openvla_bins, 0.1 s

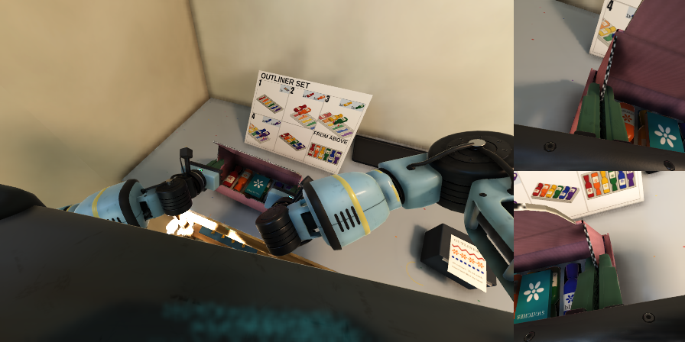R 116 57 544, 36 -27 89, 90 36 -25, 2. L -125 -30 625, 36 -44 82, 93 25 -27, 2. Base. Head 12 51. Camera 590, 0 -63 -78

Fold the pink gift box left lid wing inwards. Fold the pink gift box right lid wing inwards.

129 130 129 130 129 122 0 127 129 129 132 130 132 1 128 128 128 128 128
